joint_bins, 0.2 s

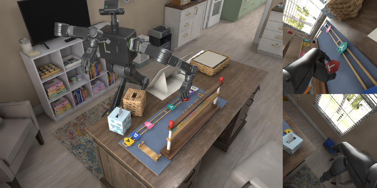R joints 120 7 -86 97 -99 94 -91, 430 76 1148, 0 0 -100, 100 0 0, 96, tips 15 -12 123, 21 106 124, 4 106 125, -13 107 122, -28 104 102. L joints 112 47 108 103 105 89 5, 139 641 867, 8 25 -96, -95 30 0, 26, tips 15 -18 124, 15 -74 126, 7 -44 65, -9 -40 58, -21 -40 53. Torso joints 281. Base. Camera 1325 866 1838, -70 -35 -62, -43 90 -1

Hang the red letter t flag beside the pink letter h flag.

128 128 128 128 128 128 128 255 128 128 128 128 128 128 128 128 128 128 128 128 128 128 128 135 116 134 140 163 118 99 29 128 128 128 128 128 128 128 128 127 128 128 128 128 127 127 128 128 128 128
